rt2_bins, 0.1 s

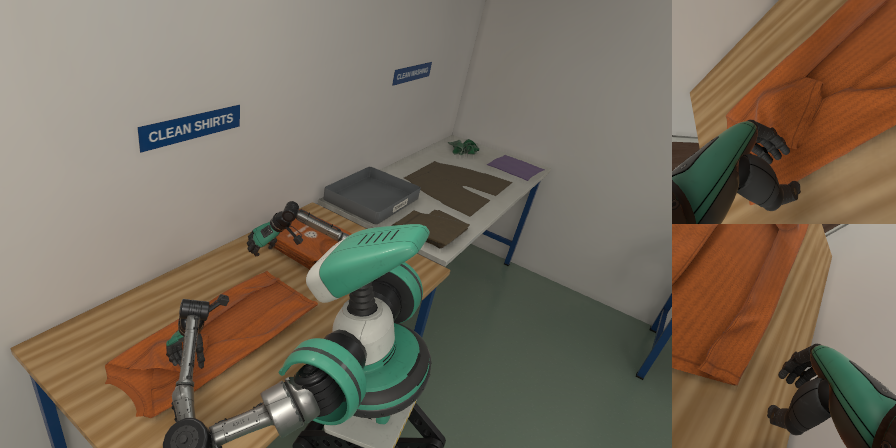R 619 -363 918, 29 -42 -86, 51 83 -23, 40, tips 15 20 124, 21 74 125, 4 74 125, -12 74 121, -28 77 109. L 476 175 891, -34 7 -94, -92 18 35, 39, tips 15 -20 124, 21 -74 125, 4 -74 125, -12 -74 121, -28 -76 109. Base. Camera -219 902 1964, 35 -79 -51, -88 -46 11

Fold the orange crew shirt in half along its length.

0 122 131 130 141 136 130 150 128 128 128 128 128 128 128 128 128 128 128 128 128 128 128 128 128 128 128 128 128 150 128 128 128 128 128 128 128 128 128 128 128 128 128 128 128 128 128 128
